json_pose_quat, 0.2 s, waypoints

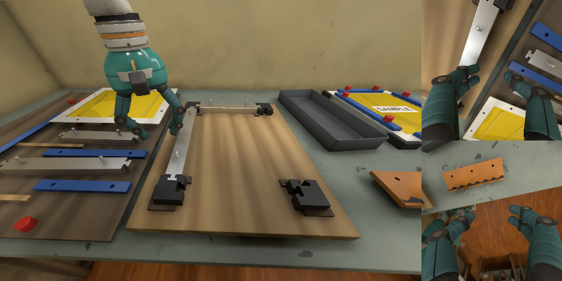R 333 -432 200, -1 0 -100, 1 -100 0, 59, tips 0 -39 146, 12 38 147, -12 38 147. L 403 174 67, 0 -4 -100, -55 84 -4, 42, tips 0 30 145, 12 -29 146, -12 -29 147. Base. Head 12 41. Camera 191 17 247, 74 15 -66, 20 -98 0
{"right": {"position": [0.333, -0.432, 0.200], "rotation": [0.001, -1.000, -0.003, 0.003], "gripper": 0.059, "thumb": [0.000, -0.039, 0.146], "index": [0.012, 0.038, 0.147], "middle": [-0.012, 0.038, 0.147]}, "left": {"position": [0.403, 0.174, 0.067], "rotation": [0.005, 0.286, -0.958, 0.022], "gripper": 0.042, "thumb": [0.000, 0.030, 0.145], "index": [0.012, -0.029, 0.146], "middle": [-0.012, -0.029, 0.147]}, "base": [0.000, 0.000, 0.000], "head": [0.201, 0.722]}

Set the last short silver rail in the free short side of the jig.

{"right": {"gripper": 0.060, "thumb": [0.000, -0.040, 0.146]}, "left": {"position": [0.404, 0.213, 0.067], "rotation": [-0.001, 0.429, -0.903, 0.018], "thumb": [0.000, 0.029, 0.146], "index": [0.012, -0.028, 0.146]}, "head": [0.201, 0.721]}
